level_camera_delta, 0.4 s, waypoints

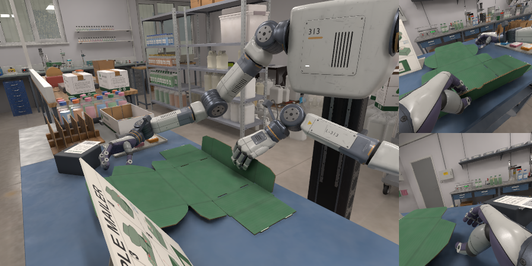R -310 393 776, 12 54 -83, -86 -35 -36, 52, tips 14 13 124, 21 80 125, 4 80 125, -12 81 122, -28 83 109. L 116 379 746, -28 88 39, 90 10 43, 0, tips 16 -42 123, 21 -54 125, 5 -54 124, -12 -54 123, -28 -53 109. Base. Camera 428, -2 35 94, 100 5 0

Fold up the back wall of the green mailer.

R499502499500500500499t500500500i500500500m500499500r500501500l500500500 L500506499500500498500t502474486i500515493m500505498r500501500l500500500 B500500500
